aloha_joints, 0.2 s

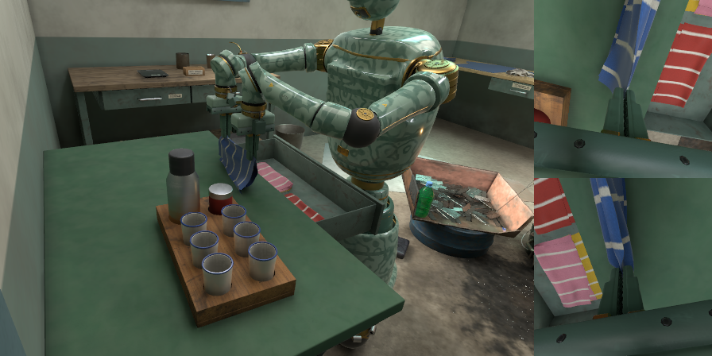R joints 90 27 -75 88 122 -122 10, 552 -130 911, 0 1 -100, 100 1 0, 3. L joints 84 13 -66 81 119 -134 21, 551 57 909, 0 0 -100, -100 -1 0, 2. Torso joints 251. Base. Camera 967 854 1297, -45 -77 -45, -87 48 6
[1.469, 0.234, -1.149, 1.411, 2.083, -2.344, 0.375, 0.02, 1.570, 0.478, -1.304, 1.538, 2.127, -2.135, 0.176, 0.03, 0.251, 0.000, 0.000, 0.000]

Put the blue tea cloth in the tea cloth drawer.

[1.471, 0.299, -1.200, 1.571, 2.142, -2.329, 0.481, 0.01, 1.573, 0.533, -1.335, 1.690, 2.153, -2.118, 0.272, 0.05, 0.251, 0.000, 0.000, 0.000]
